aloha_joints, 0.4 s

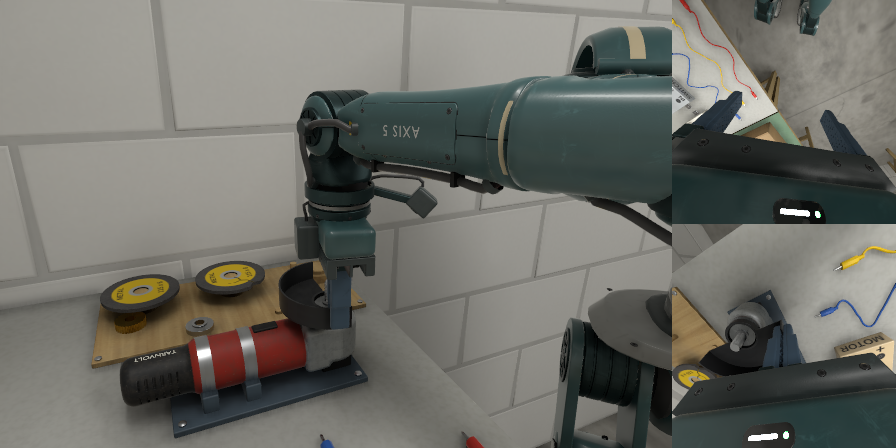R joints 94 -6 92 133 88 86 113, 196 -469 104, -1 0 -100, 86 50 -1, 2. L joints 128 20 -89 100 128 -97 82, 337 25 338, 0 0 -100, 1 100 0, 110. Torso joints 404. Base. Camera 598 -338 363, -89 -30 -34, -32 95 0
[2.234, 0.351, -1.546, 1.745, 2.231, -1.699, 1.433, 1.00, 1.640, -0.105, 1.609, 2.318, 1.538, 1.495, 1.973, 0.01, 0.404, 0.000, 0.000, 0.000]

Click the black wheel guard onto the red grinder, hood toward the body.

[2.233, 0.352, -1.546, 1.744, 2.230, -1.699, 1.432, 1.00, 1.641, -0.104, 1.625, 2.318, 1.554, 1.485, 1.970, 0.00, 0.405, 0.000, 0.000, 0.000]
